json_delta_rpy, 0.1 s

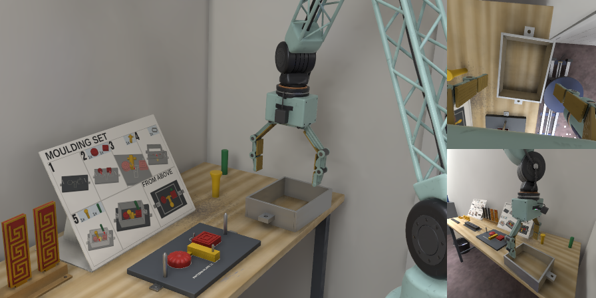R 231 -618 113, 2 2 -100, -77 63 0, 176. Base. Camera 515 907 702, -7 -95 -31, -100 6 2

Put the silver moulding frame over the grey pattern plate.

{"arm": {"position": {"x": -3.3, "y": -4.1, "z": -5.9}}}
